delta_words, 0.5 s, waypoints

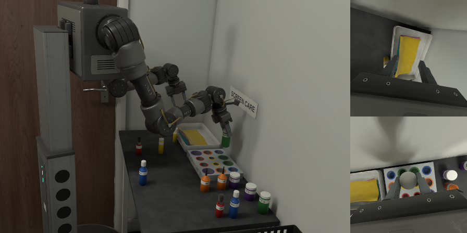R 293 605 1481, 40 91 12, 31 -1 -95, 40. L 73 598 1849, 33 94 9, 91 -35 23, 55. Base. Camera 797, 3 34 94, 100 -7 0

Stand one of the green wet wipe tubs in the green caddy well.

R right 9 down 51 away 46 ccw 4 close 5 L right 0 B500500500
